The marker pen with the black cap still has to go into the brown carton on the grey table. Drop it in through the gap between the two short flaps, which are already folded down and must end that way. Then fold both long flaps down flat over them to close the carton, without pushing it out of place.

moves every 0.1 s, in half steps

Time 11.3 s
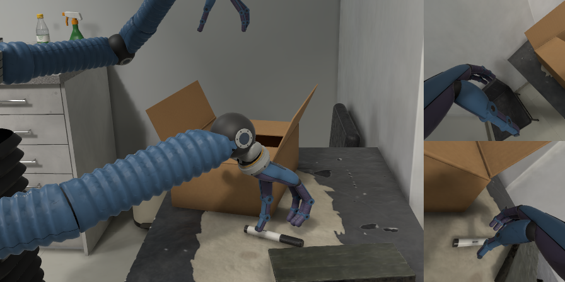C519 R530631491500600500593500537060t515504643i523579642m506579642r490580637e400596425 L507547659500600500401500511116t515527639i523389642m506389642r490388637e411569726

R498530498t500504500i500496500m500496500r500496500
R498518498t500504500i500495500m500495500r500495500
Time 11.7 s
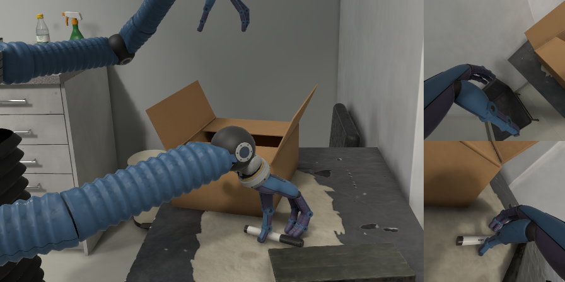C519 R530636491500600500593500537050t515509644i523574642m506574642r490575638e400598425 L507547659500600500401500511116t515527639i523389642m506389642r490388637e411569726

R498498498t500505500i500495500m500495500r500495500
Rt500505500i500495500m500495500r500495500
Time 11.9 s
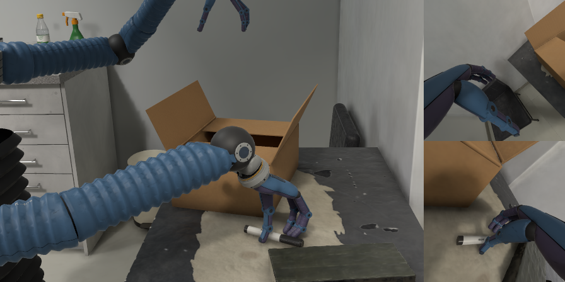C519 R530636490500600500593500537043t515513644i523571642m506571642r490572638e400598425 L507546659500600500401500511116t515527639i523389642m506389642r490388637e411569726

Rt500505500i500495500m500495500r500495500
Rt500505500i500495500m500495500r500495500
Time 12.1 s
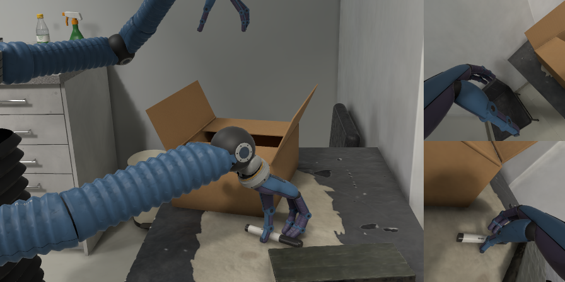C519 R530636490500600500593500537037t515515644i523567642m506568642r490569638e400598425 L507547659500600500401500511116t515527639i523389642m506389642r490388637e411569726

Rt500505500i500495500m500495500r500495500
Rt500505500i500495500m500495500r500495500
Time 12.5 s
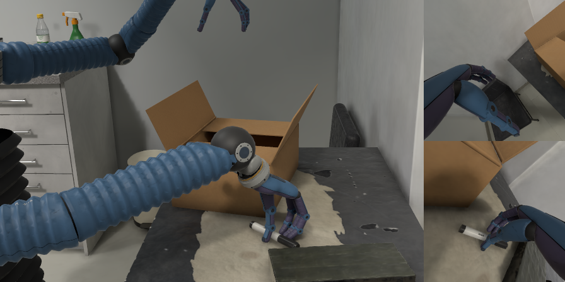C519 R530636490500600500593500537026t515520644i523561642m506561642r490562638e400598425 L507547659500600500401500511116t515527639i523389642m506389642r490388637e411569726

Rt500505500i500495500m500495500r500495500
Rt500505500i500495500m500495500r500495500
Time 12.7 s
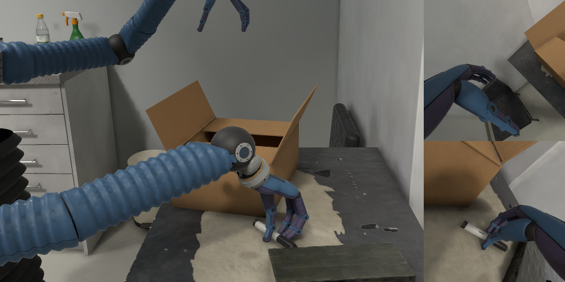C519 R530636490500600500593500537022t515521644i523558642m506559642r490560638e400598425 L507547659500600500401500511116t515527639i523389642m506389642r490388637e411569726

Rt500505500i500495500m500495500r500495500
Rt500505500i500495500m500495500r500495500
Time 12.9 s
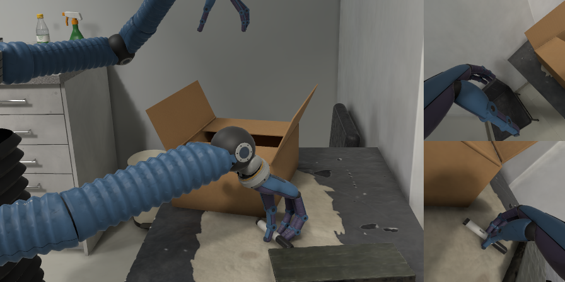C519 R530636490500600500593500537018t515523644i523555642m506556642r490557638e400598425 L507547659500600500401500511116t515527639i523389642m506389642r490388637e411569726

Rt500501500i500499500m500499500r500494500
R498498500t500509500i499496498m500499499
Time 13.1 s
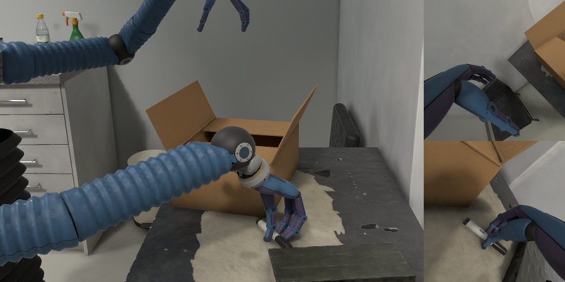C519 R530636490500600500593500537016t515523644i523554643m506554643r490554638e400598425 L507547659500600500401500511116t515527639i523389642m506389642r490388637e411569726

Rt501518500i498493496m500497498r500498499
R498488500t501524499i498490495m500495497r500497498
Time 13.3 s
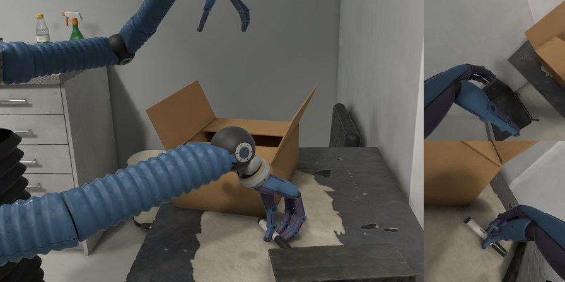C519 R530636491500600500593500537015t515524644i523554642m506554642r490553638e400598425 L507547659500600500401500511116t515527639i523389642m506389642r490388637e411569726

R498470498
R498444498500508500500i498488495
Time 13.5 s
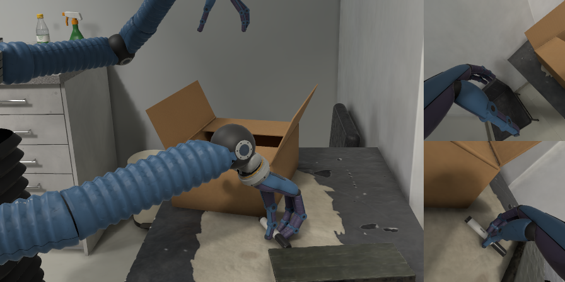C519 R530634491500600500593500537013t515526645i523554642m506554642r489553638e400597425 L507547659500600500401500511116t515527639i523389642m506389642r490388637e411569726

R496422498500520500500m500495498
R494410500500528498500
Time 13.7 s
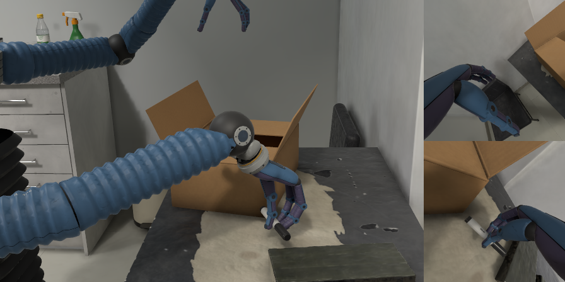C519 R530626491500600500595500530013t515526645i522554642m506554642r489553638e401593424 L507547659500600500401500511116t515527639i523389642m506389642r490388637e411569727

R488408501500532498500
R486416501500532500500
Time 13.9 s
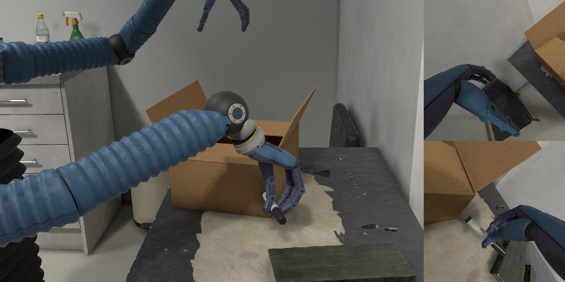C519 R529617491500600500598500519013t515526645i522554642m506554642r489553638e402589424 L507547659500600500401500511116t515527639i523389642m506389642r490388637e411569727

R486432499500526500500
R488454499500516500500
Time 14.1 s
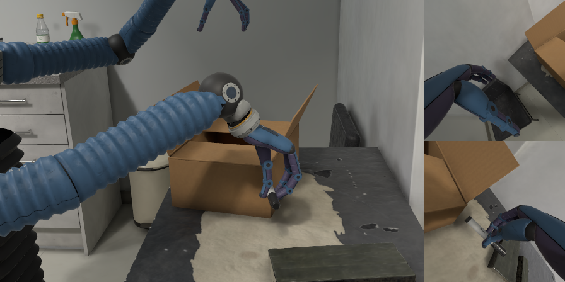C519 R527610491500600500600500509013t515526645i522554642m506554642r489553638e402586424 L507547659500600500401500511116t515527639i523389642m506389642r490388637e411569726

hold
R498492498
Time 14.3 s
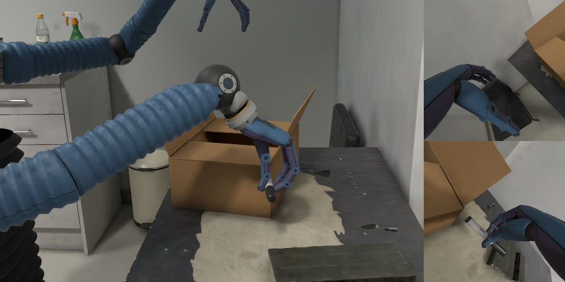C519 R527607491500600500600500506013t515526645i522554642m506554642r489553638e402585423 L507547659500600500401500511116t515527639i523389642m506389642r490388637e411569726

hold
hold
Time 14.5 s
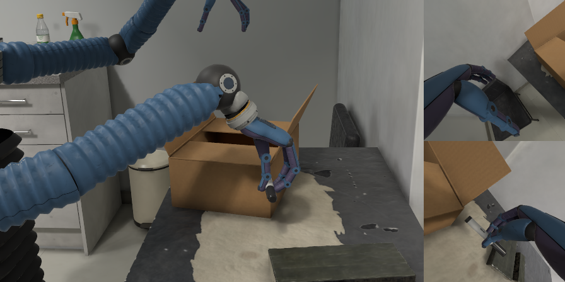C519 R527607491500600500600500506013t515526645i522554642m506554642r489553638e402585423 L507547659500600500401500511116t515527639i523389642m506389642r490388637e411569726

R480488507500512500500
R461480514500524500500
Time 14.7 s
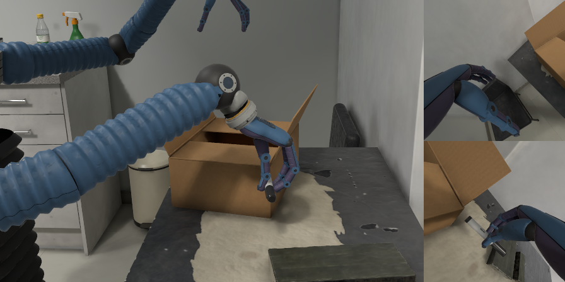C519 R526607492500600500600500503013t515526645i522554642m506554642r489553638e402584423 L507547659500600500401500511116t515527639i523389642m506389642r490388637e411569726

R447472522500530500500
R443470523500534500500e502500502
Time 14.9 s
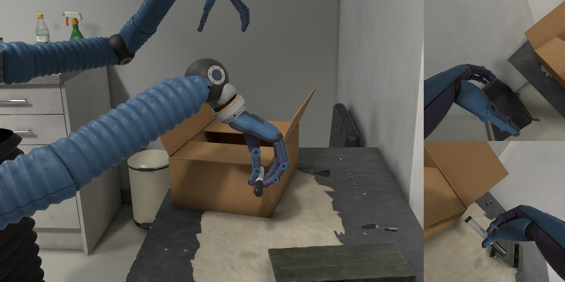C519 R520604494500600500600500492013t515526645i522554642m506554642r489553638e401583422 L507547659500600500401500511116t515527639i523389642m506389642r490388637e411569727

R445470528500536500500t500520499
R449472532500538500500
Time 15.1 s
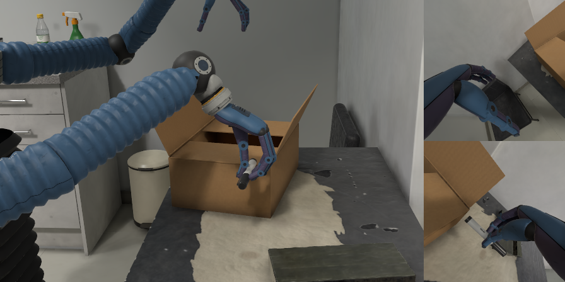C519 R515602497501600500598499479013t515526645i522554642m506554642r489553638e401583422 L507546659500600500401500511116t515527639i523389642m506389642r490388637e411569727

R452474534500538502500
R458474536500538502500
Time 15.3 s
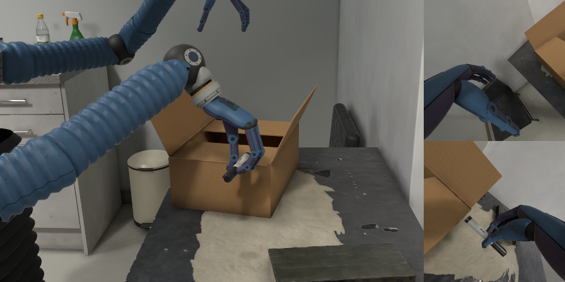C519 R510599500501600500594499466013t515526645i522554642m506554642r489553638e403582423 L507547659500600500401500511116t515527639i523389642m506389642r490388637e411569726

R464476538500538500500
R468478543500536500500e533478533
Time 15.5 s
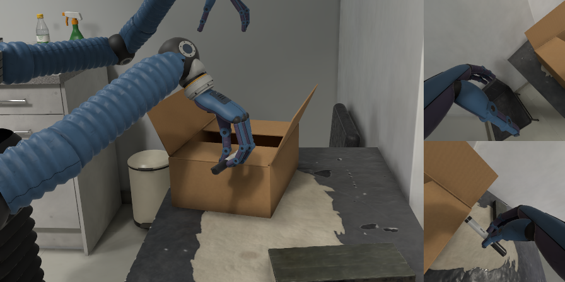C519 R506597504501600500588499453013t515526645i522554642m506554642r489553638e406581426 L507547659500600500401500511116t515527639i523389642m506389642r490388637e411569726

R472480543500536502500e534462536
R478480545500538502500e536452538
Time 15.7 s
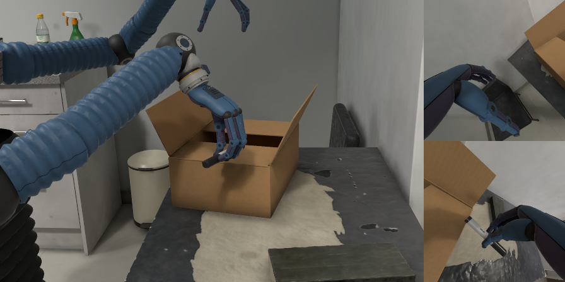C519 R503595509501600500581500442013t515526645i522554642m506554642r489553638e409577429 L507547659500600500401500511116t515527639i523389642m506389642r490388637e411569726

R484482547500538502500i499489496e540452546
R488486550498536502500e540456550
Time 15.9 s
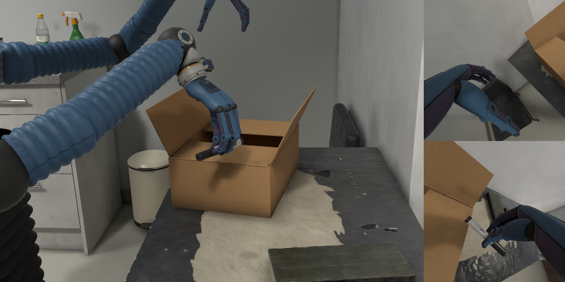C519 R502594513500600500574500433013t515526645i522554642m506554642r489553638e412572433 L507546659500600500401500511116t515527639i523389642m506389642r490388637e411569726

R494486552500536500500e541454558
R497488556500536500500e537430558
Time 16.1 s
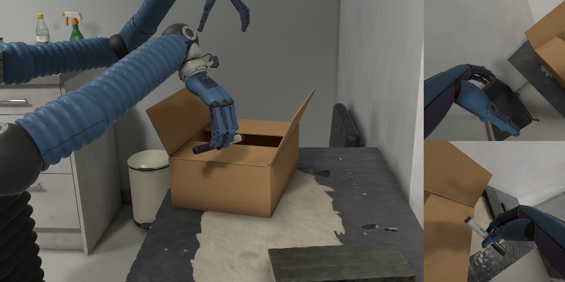C519 R501593520500600500562500422013t515526645i523554642m506554642r489553638e416567439 L507547659500600500401500511116t515527639i523389642m506389642r490388637e411569726

R503490556500538500500e535406562
R507490558500538500500e535402572
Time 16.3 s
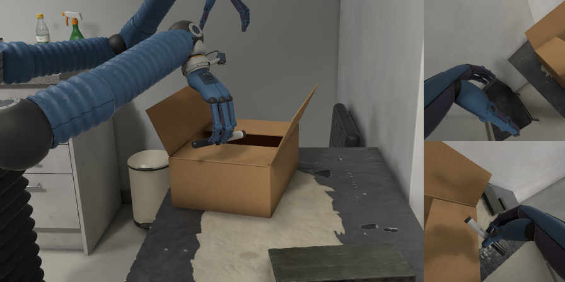C519 R501592526500600500551500414013t515526645i523554642m506554642r489553638e420557445 L507546659500600500401500511116t515527639i523389642m506389642r490388637e411569726

R513492561500538500500e534410584
R517492563500536500500e532424590
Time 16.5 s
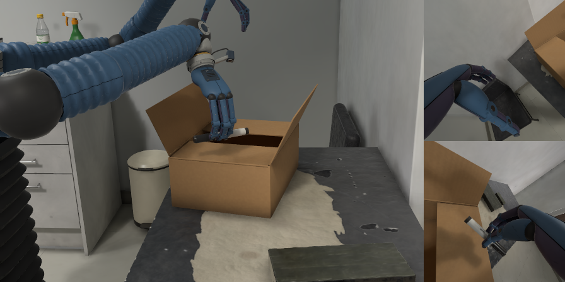C519 R503592533500600500538500408013t515526645i523554642m506554642r489553638e423547453 L507547659500600500401500511116t515527639i523389642m506389642r490388637e411569726

R521492563500536500500e532432600
R521498565500538500500e531446606
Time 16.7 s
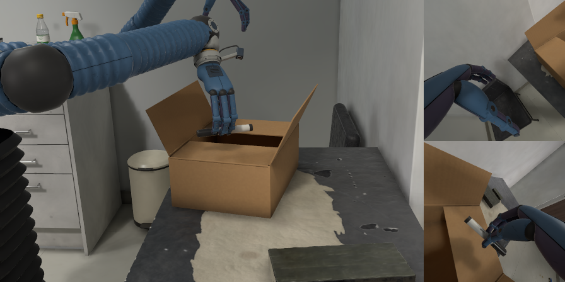C519 R505592539500600499526500403013t515526645i523554642m506554642r489553638e426539462 L507547659500600500401500511116t515527639i523389642m506389642r490388637e411569726

R523494567500536500500e525452609
R523496569500536500500e523462615
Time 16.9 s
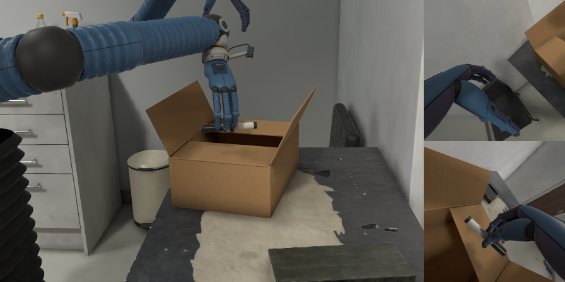C519 R508591547500600499512499401013t515526645i523554642m506554642r489553638e428533473 L507547659500600500401500511116t515527639i523389642m506389642r490388637e411568726

R523500571500536498500e521472619
R523508569500536498500e521488621
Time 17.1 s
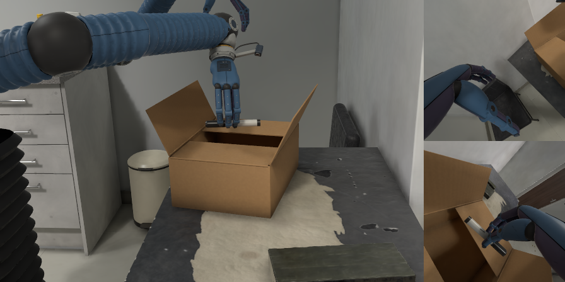C519 R510592554499600499498499400013t515526645i523554642m506554642r489553638e430530485 L507547659500600500401500511116t515527639i523389642m506389642r490388637e411569726

R521506559502536498500e515488613
R514518547502534500500e510500599
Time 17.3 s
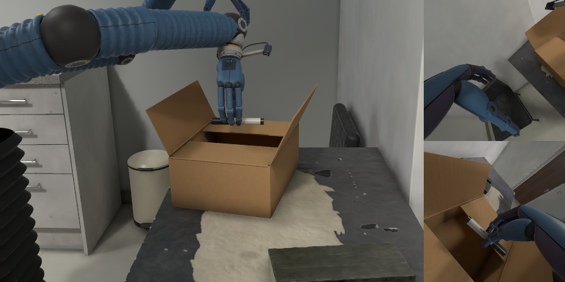C519 R512592560500600499488499401013t515526645i523554642m506554642r489553638e431527496 L507546659500600500401500511116t515527639i523389642m506389642r490388637e411568726

R509532530500522500500e507512572
R505540516500510500500e510522550
